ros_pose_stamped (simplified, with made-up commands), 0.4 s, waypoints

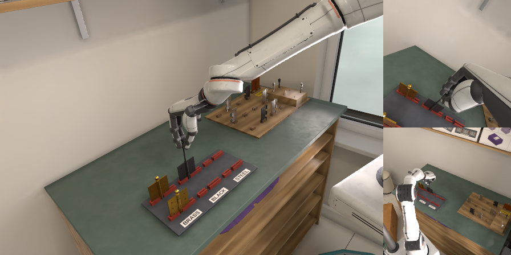R 532 465 168, 8 10 -99, 97 22 10, 0, tips 22 56 176, 35 75 179, 8 70 177, -14 61 79, -31 59 72. Base. Camera -154 782 671, 76 -39 -51, -51 -85 -11
pose: {position: {x: 0.5318, y: 0.4654, z: 0.1681}, orientation: {x: 0.621, y: 0.781, z: 0.064, w: 0.002}}
gripper: {position: 0.0000}
thumb: {thumb_x: 0.0218, thumb_y: 0.0564, thumb_z: 0.1760}
index: {index_x: 0.0350, index_y: 0.0747, index_z: 0.1787}
middle: {middle_x: 0.0083, middle_y: 0.0702, middle_z: 0.1768}
ring: {ring_x: -0.0144, ring_y: 0.0614, ring_z: 0.0793}
little: {little_x: -0.0312, little_y: 0.0593, little_z: 0.0723}
base: {forward: 0.0000, left: 0.0000, turn_left: 0.000}

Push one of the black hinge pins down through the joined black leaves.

pose: {position: {x: 0.5316, y: 0.4647, z: 0.1323}, orientation: {x: 0.621, y: 0.781, z: 0.063, w: 0.002}}
thumb: {thumb_x: 0.0225, thumb_y: 0.0662, thumb_z: 0.1729}
index: {index_x: 0.0326, index_y: 0.0672, index_z: 0.1760}
middle: {middle_x: 0.0080, middle_y: 0.0666, middle_z: 0.1746}
ring: {ring_x: -0.0149, ring_y: 0.0609, ring_z: 0.0795}
little: {little_x: -0.0302, little_y: 0.0584, little_z: 0.0728}
base: {forward: 0.0004, left: -0.0003, turn_left: 0.000}
